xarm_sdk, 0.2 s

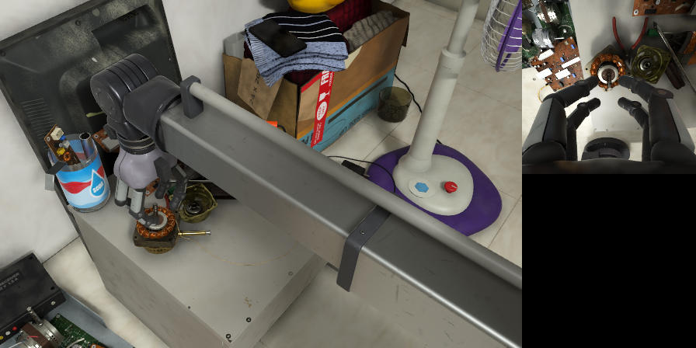R 65 972 110, 1 1 -100, 100 -2 1, 27, tips 18 -22 147, 18 21 147, -18 21 147, -18 -21 147. Camera -227 496 758, 52 44 -73, 65 -76 0
arm.set_servo_cartesian([65.3, 971.7, 109.7, 179.4, -0.4, 88.9])
arm.set_gripper_position(179)
arm.move_thumb(18.4, -21.7, 146.7)
arm.move_index(18.4, 20.9, 147.0)
arm.move_middle(-18.4, 21.1, 146.6)
arm.move_ring(-18.4, -21.3, 146.6)

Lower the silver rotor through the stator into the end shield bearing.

arm.set_servo_cartesian([65.3, 971.7, 109.3, 179.4, -0.4, 88.9])
arm.set_gripper_position(176)
arm.move_thumb(18.4, -20.7, 146.7)
arm.move_index(18.4, 21.9, 147.1)
arm.move_middle(-18.4, 20.7, 146.7)
arm.move_ring(-18.4, -22.3, 146.6)
